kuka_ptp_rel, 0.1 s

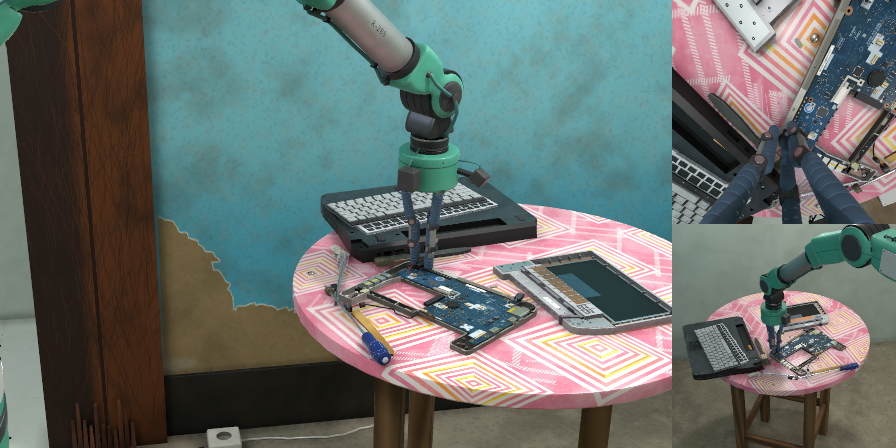R joints -31 57 22 52 0 49 -162, 822 477 26, 0 0 -100, 23 -97 0, 16. Torso joints 164. Camera 347 -1217 821, 17 91 -39, 98 -18 1

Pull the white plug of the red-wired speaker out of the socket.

GRIP(31.1)
